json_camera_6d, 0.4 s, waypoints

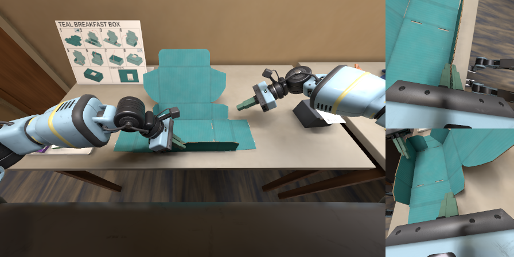R 203 -91 551, -79 36 50, -1 -82 57, 0. L -41 61 472, 57 47 67, 2 81 -58, 3. Base. Head 0 55. Camera 480, 0 -57 -82
{"right": {"position": [0.203, -0.091, 0.551], "rotation": [-0.618, -0.444, -0.649, -0.013, -0.820, 0.572], "gripper": 0.000}, "left": {"position": [-0.041, 0.061, 0.472], "rotation": [0.820, -0.343, -0.459, 0.016, 0.815, -0.580], "gripper": 0.003}, "base": [0.000, 0.000, 0.000], "head": [0.000, 0.961]}

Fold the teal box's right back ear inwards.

{"right": {"position": [0.183, -0.136, 0.610], "rotation": [-0.602, -0.449, -0.660, -0.007, -0.824, 0.567], "gripper": 0.000}, "left": {"position": [-0.041, 0.062, 0.474], "rotation": [0.820, -0.346, -0.457, 0.016, 0.810, -0.586], "gripper": 0.000}, "base": [0.000, 0.000, 0.000], "head": [0.001, 0.960]}
